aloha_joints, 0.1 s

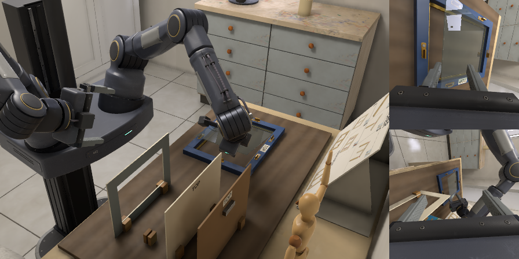R joints 23 11 7 103 36 87 -30, 373 -174 294, -10 88 -47, -6 47 88, 110. L joints -18 64 -5 62 -40 96 43, 523 175 90, -33 58 -74, -9 76 64, 50. Torso joints 530. Base. Camera 1031 -652 794, -52 64 -56, 78 63 1
[-0.317, 1.123, -0.083, 1.084, -0.698, 1.678, 0.743, 0.45, 0.400, 0.186, 0.117, 1.799, 0.632, 1.523, -0.530, 1.00, 0.530, 0.000, 0.000, 0.000]

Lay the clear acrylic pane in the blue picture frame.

[-0.312, 1.152, -0.085, 1.084, -0.697, 1.652, 0.757, 0.45, 0.400, 0.186, 0.117, 1.799, 0.632, 1.523, -0.530, 1.00, 0.530, 0.000, 0.000, 0.000]
